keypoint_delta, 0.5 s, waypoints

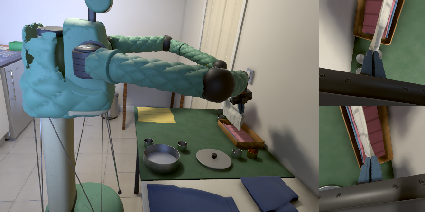R 509 452 1198, 31 93 19, 93 -34 13, 2. L 481 452 1415, 35 93 -10, -93 33 -13, 2. Base. Camera 646, 3 36 93, 100 -9 0

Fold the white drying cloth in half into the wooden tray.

R562513462537487504526485502 L561513460536488507526486505
